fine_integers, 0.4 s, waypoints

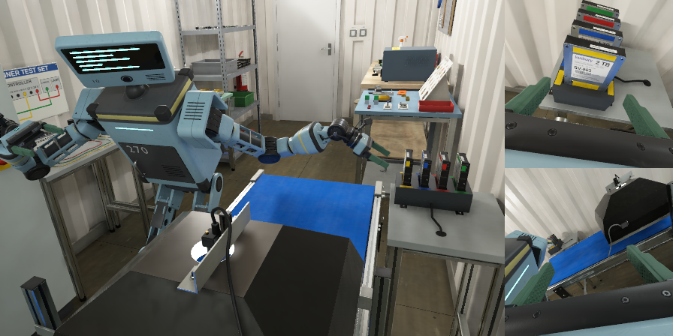R 429 -129 348, 2 99 -12, 96 -6 -28, 110. L -155 869 151, 0 87 -50, 100 -1 -1, 110. Base. Camera 1167 867 667, -85 -35 -39, -36 93 -6
42940,-12888,34800,-14473,-10576,-9604,11000,-15464,86880,15116,-15894,-15725,-9091,11000,0,0,0

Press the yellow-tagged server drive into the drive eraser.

42943,-12899,34804,-14470,-10575,-9606,11000,-15519,79425,19588,-17799,-17438,-7203,11000,-3,0,0
